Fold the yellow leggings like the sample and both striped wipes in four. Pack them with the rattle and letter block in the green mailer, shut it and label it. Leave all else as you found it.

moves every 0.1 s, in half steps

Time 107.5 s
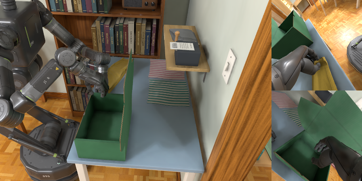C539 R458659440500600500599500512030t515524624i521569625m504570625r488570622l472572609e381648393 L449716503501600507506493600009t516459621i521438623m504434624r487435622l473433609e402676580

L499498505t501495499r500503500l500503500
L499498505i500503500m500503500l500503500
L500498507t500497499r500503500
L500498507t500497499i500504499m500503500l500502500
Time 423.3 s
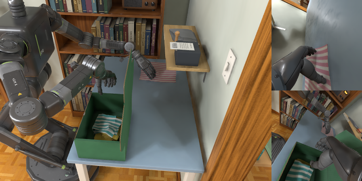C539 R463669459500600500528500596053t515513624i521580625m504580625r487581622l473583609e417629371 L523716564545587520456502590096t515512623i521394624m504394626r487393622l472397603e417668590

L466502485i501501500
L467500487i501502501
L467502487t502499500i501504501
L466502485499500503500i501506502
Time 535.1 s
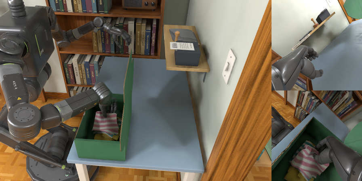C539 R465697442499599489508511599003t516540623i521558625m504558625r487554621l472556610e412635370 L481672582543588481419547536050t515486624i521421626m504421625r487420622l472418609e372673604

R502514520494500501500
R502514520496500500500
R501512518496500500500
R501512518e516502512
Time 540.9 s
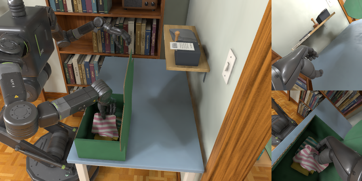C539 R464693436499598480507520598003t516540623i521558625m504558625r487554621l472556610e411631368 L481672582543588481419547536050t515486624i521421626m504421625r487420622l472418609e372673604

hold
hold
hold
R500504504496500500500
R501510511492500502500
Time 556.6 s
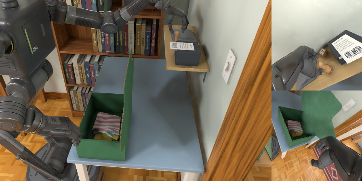C539 R442651364500600500585500552044t515517624i521576625m504576625r487577621l472579610e350579336 L556620523517599499402517506039t515480624i521427626m504425625r488426622l472423609e463620547

L499518503t500499500i500501500m500501500
L499516503i500499500m500501500
hold
hold
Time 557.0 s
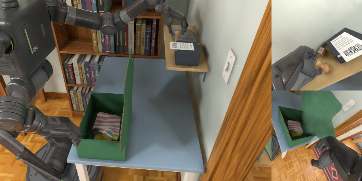C539 R442651364500600500585500552044t515517624i521576625m504576625r487577621l472579610e350579336 L556623523517598499402517506038t515479624i521427625m504426625r488426622l472424609e463622547

hold
Lt500495500i500505500m500505500r500505500l500505500
hold
Lt500499500i500501500m500501500
Lt500496500i500502500m500501500
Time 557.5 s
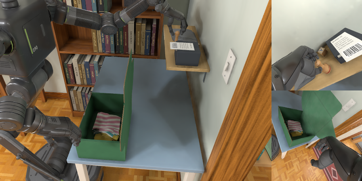C539 R442651364500600500585500552044t515517624i521576625m504576625r487577621l472579610e350579336 L556623523517598499402517506031t515476624i521430625m504430625r488431622l472429609e463622547

Lt500499500i500501500m500501500
Lt500497500i500503500
Lt500501500i500501500m500501500
Lt500501500i500499500
Lt500497500i500503500m500504500r500504500l500504500
Lt500495499m500501500
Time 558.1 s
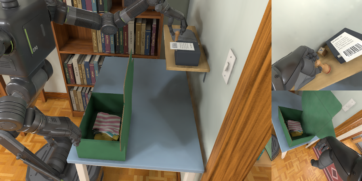C539 R442651364500600500585500552044t515517624i521576625m504576625r487577621l472579610e350579336 L556622523517598499402517506027t515474624i521432625m504432625r488432622l472430609e463622547

Lt500498500i500502500m500501500l500502500
Lt500499500i500501500m500501500l500501500
Lt500495499i500503499m500502500
Lt500493498i500504498m500503499
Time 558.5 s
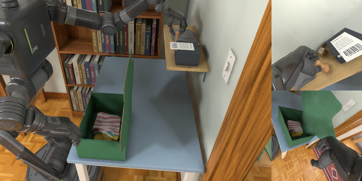C539 R442651364500600500585500552044t515517624i521576625m504576625r487577621l472579610e350579336 L556622523517598499402517506021t515471624i521435625m504434625r488435622l472432609e463622547

Lt500493498i500504499r500505500l500506500
Lm500503499
hold
hold
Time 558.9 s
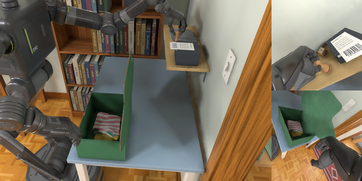C539 R442651364500600500585500552044t515517624i521576625m504576625r487577621l472579610e350579336 L556623523517598499402517506018t515469623i521437625m504434625r488439622l472438609e463622547

Li500503499
Lt500494499r500501500
Li500504499
Lm500503499
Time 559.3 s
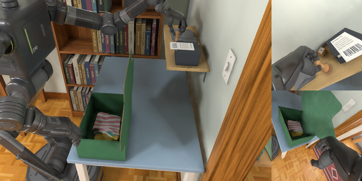C539 R442651364500600500585500552044t515517624i521576625m504576625r487577621l472579610e350579336 L556623523517598499402517506018t515469624i521437625m504435625r488440622l472438609e463622547

Lt500493498m500504499
Li499504499l501501500
Lt501492498r500501500
hold
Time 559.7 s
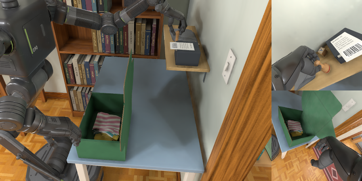C539 R442651364500600500585500552044t515517624i521576625m504576625r487577621l472579610e350579336 L556622523517598499402517506017t515469624i521437625m503435625r488441622l473439609e463622547

Lm501504499
Lt500492498i500505499
L497490502t500491498
L497482502
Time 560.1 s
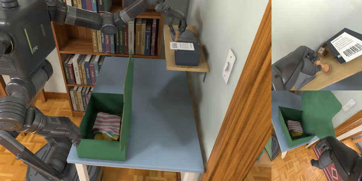C539 R442651364500600500585500552044t515517624i521576625m504576625r487577621l472579610e350579336 L556622523517598499402517506017t516469624i521438625m504435625r488441622l473439609e463622547

L497474502
L497474502
L497474502
L490476503
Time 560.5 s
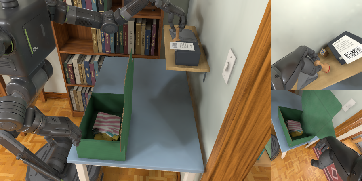C539 R442651364500600500585500552044t515517624i521576625m504576625r487577621l472579610e350579336 L556617523517598499402517506017t516468624i521438625m504435625r488441622l473439609e464619547

L468486504500502500500
L442492508500504500500
L427500509500506500500
L425500510498506501500
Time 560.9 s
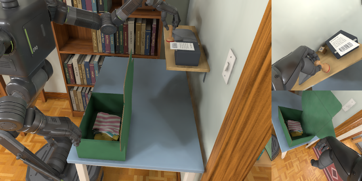C539 R442651364500600500585500552044t515517624i521576625m504576625r487577621l472579610e350579336 L545616524518598499402518509017t516468624i521438625m504435625r488441622l473439609e461623551

L424500509498506501500
L424500509498508501500
L424500509500508500500
L426502508501508502500
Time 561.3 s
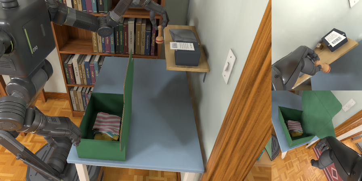C539 R442651364500600500585500552044t515517624i521576625m504576625r487577621l472579610e350579336 L531616525518598497403518514017t516468624i521438625m504435625r488441622l473439609e455630558

L428514500501508502500
L432526493499510503500
L433534488498512501500
L432534486498514501500
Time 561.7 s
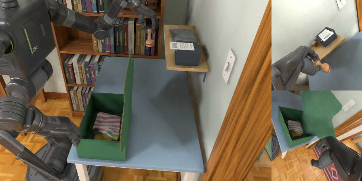C539 R442651364500600500585500552044t515517624i521576625m504576625r487577621l472579610e350579336 L517621523518598496404518520017t516468624i521438625m504435625r488441622l473439609e448636562

L433536488501514502500
L433536488501514502500
L435536487500512500500
L435534487500512500500
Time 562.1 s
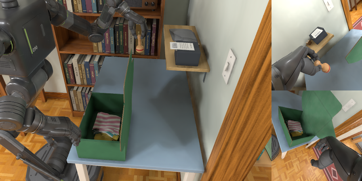C539 R442651364500600500585500552044t515517624i521576625m504576625r487577621l472579610e350579336 L504628520518598495406518529017t516468624i521438625m504435625r488441622l473439609e439643566

L435534487501512502500
L435534487499514503500
L435536487498514501500
L437536483500514500500
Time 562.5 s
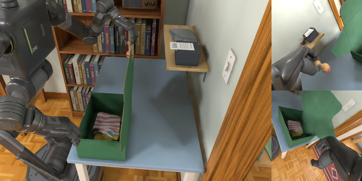C539 R442651364500600500585500552044t515517624i521576625m504576625r487577621l472579610e350579336 L491636517517598493409518537017t516468624i521438625m504435625r488441622l473439609e429649569

L448534465500514500500
L459530445501514502500
L465530430499514503500
L467528429498514501500
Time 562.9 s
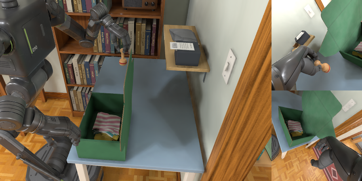C539 R442651364500600500585500552044t515517624i521576625m504576625r487577621l472579610e350579336 L482642506515598492413517546017t516468624i521438625m504435625r488441622l473439609e425654567

L467528431500516500500m500505498
L467530431500516500500
L467530431500516500500
L466530432498516501500
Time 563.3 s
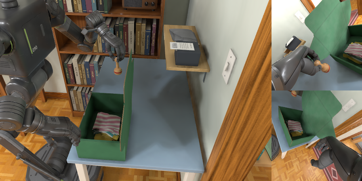C539 R442651364500600500585500552044t515517624i521576625m504576625r487577621l472579610e350579336 L475648491515598491418517555017t516468624i521438625m504435625r488441622l473439609e424658561

L465528430498516501500
L467528431500514500500
L475522429500510500500
L482516425500508500500
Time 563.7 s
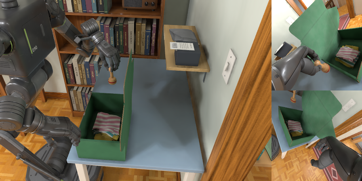C539 R442651364500600500585500552044t515517624i521576625m504576625r487577621l472579610e350579336 L469653477514598489423517562017t516469624i521438625m504435625r488441622l473439609e424662553

L489510424
L489508424498504501500
L489508424498504501500
L487508425500504500500
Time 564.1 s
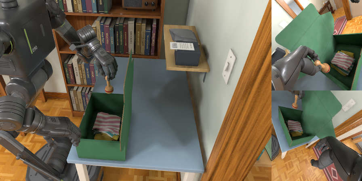C539 R442651364500600500585500552044t515517624i521576625m504576625r487577621l472579610e350579336 L467655461513599489425517564017t516469624i521438625m504435625r488441622l473439609e428665540

L487508425500504500500
L487508425500504500500e530490455
L489510424498504501500e545476470
L490510425499504498500e554466474
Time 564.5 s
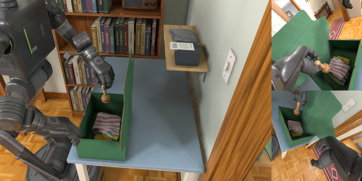C539 R442651364500600500585500552044t515517624i521576625m504576625r487577621l472579610e350579336 L464657447513599489427517566017t516469624i521438625m504435625r488441622l473439609e433663530

L489510424498506501500e545470463
L487510425e527482450
L488516435
L489522444499502498500
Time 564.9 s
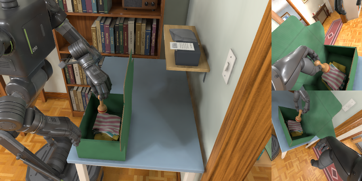C539 R442651364500600500585500552044t515517624i521576625m504576625r487577621l472579610e350579336 L462659433512599488428517568017t516469624i521438625m504435625r488441622l473439609e439659521

L491528452
L492528454
L492528454
L492528454
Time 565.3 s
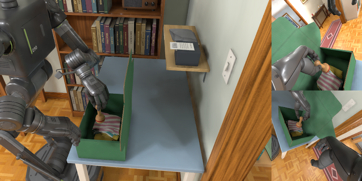C539 R442651364500600500585500552044t515517624i521576625m504576625r487577621l472579610e350579336 L460666421513598488429517568017t516469624i521438625m504435625r488441622l473439609e437660515

L492528454
L489530453e503492468
L489528453e515482470
L494526457e522478474
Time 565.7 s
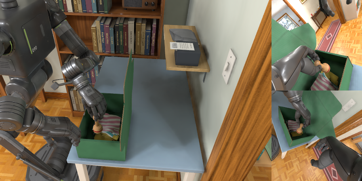C539 R442651364500600500585500552044t515517624i521576625m504576625r487577621l472579610e350579336 L458671413513598488429517568017t516469624i521438625m504435625r488441622l473439609e437659509

L496516472e514484480
hold
hold
hold
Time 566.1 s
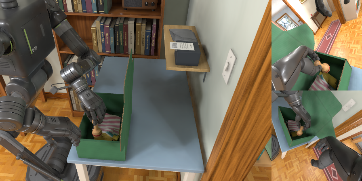C539 R442651364500600500585500552044t515517624i521576625m504576625r487577621l472579610e350579336 L458674409513598488429518568017t516469624i521438625m504435625r488441622l473439609e439657507

hold
hold
hold
L503500501
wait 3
